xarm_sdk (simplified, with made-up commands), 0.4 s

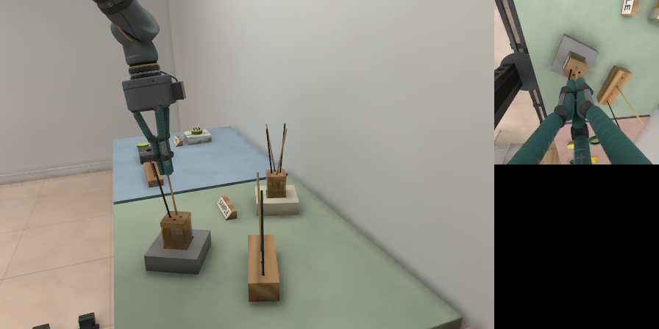R 477 400 213, 9 -14 -99, 75 66 -3, 3. Camera 418 -362 505, 29 89 -36, 95 -32 -3
arm.set_servo_cartesian([477.2, 399.7, 213.0, -178.3, 9.5, 131.7])
arm.set_gripper_position(19)

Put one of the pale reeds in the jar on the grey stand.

arm.set_servo_cartesian([477.6, 398.7, 208.2, -178.2, 9.1, 131.7])
arm.set_gripper_position(0)
